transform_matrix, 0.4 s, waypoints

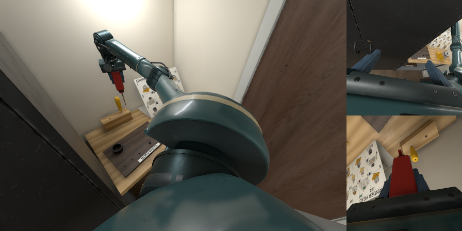R 541 -592 317, 18 -22 -96, 76 64 -1, 42. L 295 182 587, 54 -59 -60, -60 -77 21, 110. Base. Head -73 39. Camera 55 -82 577, 23 -74 -63, -95 -30 0
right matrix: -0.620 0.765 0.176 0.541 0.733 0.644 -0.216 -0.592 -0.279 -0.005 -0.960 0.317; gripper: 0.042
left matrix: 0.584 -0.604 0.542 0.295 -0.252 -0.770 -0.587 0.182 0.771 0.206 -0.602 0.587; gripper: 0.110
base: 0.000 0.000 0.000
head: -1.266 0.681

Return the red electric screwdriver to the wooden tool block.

right matrix: -0.833 0.494 0.250 0.642 0.473 0.870 -0.141 -0.524 -0.287 0.001 -0.958 0.259; gripper: 0.032
left matrix: 0.584 -0.604 0.542 0.295 -0.252 -0.769 -0.587 0.182 0.772 0.207 -0.602 0.587
